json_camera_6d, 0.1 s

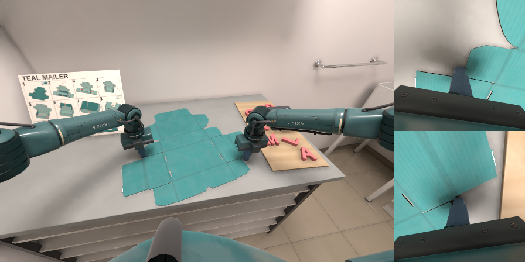R 207 111 642, 1 75 66, 99 -11 12, 0. L -231 100 654, -1 76 65, 93 -24 29, 0. Base. Head -9 41. Camera 1358, 0 -75 -66
{"right": {"position": [0.207, 0.111, 0.642], "rotation": [-0.167, -0.649, 0.742, 0.986, -0.114, 0.122], "gripper": 0.000}, "left": {"position": [-0.231, 0.100, 0.654], "rotation": [-0.371, -0.611, 0.699, 0.928, -0.236, 0.287], "gripper": 0.000}, "base": [0.000, 0.000, 0.000], "head": [-0.151, 0.720]}

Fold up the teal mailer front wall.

{"right": {"position": [0.195, 0.122, 0.634], "rotation": [-0.166, -0.650, 0.741, 0.986, -0.108, 0.125], "gripper": 0.000}, "left": {"position": [-0.232, 0.105, 0.651], "rotation": [-0.347, -0.609, 0.714, 0.938, -0.224, 0.265], "gripper": 0.000}, "base": [0.000, 0.000, 0.000], "head": [-0.151, 0.720]}
